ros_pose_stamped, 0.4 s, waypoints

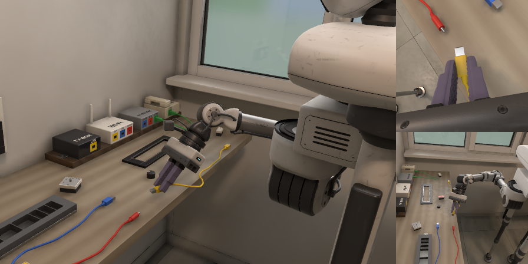R 590 -21 49, 20 62 -76, 95 -32 -1, 14. Base. Camera 78 659 519, 49 -80 -35, -83 -55 8
pose: {position: {x: 0.5903, y: -0.0209, z: 0.0491}, orientation: {x: -0.761, y: -0.547, z: -0.282, w: 0.207}}
gripper: {position: 0.0139}
base: {forward: 0.0000, left: 0.0000, turn_left: 0.000}

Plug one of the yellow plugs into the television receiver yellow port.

pose: {position: {x: 0.6142, y: -0.1068, z: 0.0916}, orientation: {x: -0.732, y: -0.603, z: -0.241, w: 0.206}}
gripper: {position: 0.0002}
base: {forward: 0.0003, left: -0.0003, turn_left: 0.000}
